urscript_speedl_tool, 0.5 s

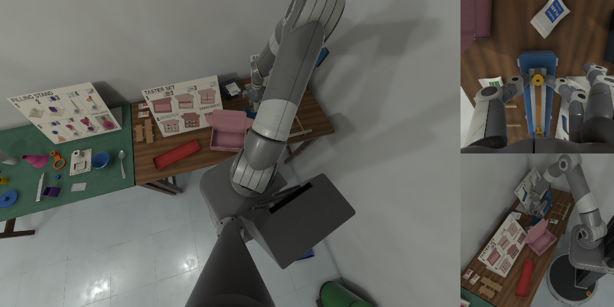R 142 808 636, 0 100 0, -20 0 98, 27, tips 0 -26 176, 30 94 176, 0 24 177, -30 94 177. Camera 912, 0 93 36, 100 0 0

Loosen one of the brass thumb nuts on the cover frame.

speedl(in_tool([-0.002, -0.001, 0.001, 0.00, 0.01, 2.19]), a=5)
rq_move(213)
set_thumb([0.000, 0.000, 0.000])
set_index([0.000, 0.000, 0.000])
set_middle([0.000, 0.000, 0.000])
set_ring([0.000, 0.000, 0.000])
